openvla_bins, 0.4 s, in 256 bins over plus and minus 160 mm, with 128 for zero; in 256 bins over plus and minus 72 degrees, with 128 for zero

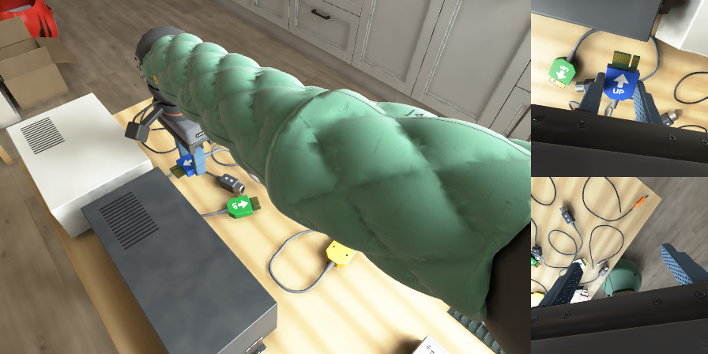R -81 -405 721, 2 65 76, 9 -76 65, 110. L -135 -30 658, 1 65 76, -64 -58 50, 39. Camera 556, -2 -65 -76

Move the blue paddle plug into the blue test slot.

128 128 128 128 128 128 255 180 179 90 128 128 128 68
